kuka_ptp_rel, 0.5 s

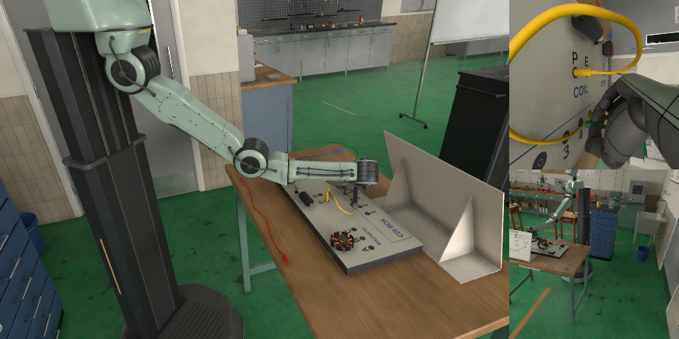R joints -20 43 45 55 -98 -156, 609 401 53, 19 68 -70, -96 28 0, 0, tips 20 43 129, 25 66 133, 8 54 76, -14 52 67. Torso joints 680. Base. Camera 759 -650 700, -40 78 -48, 90 43 -5

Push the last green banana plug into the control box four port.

PTP_REL {A1 -0.14, A2 1.27, A3 -4.29, A4 -0.56, A5 1.73, A6 -2.37}
SET_base({forward -0.1, left 0.0, turn_left -0.04})
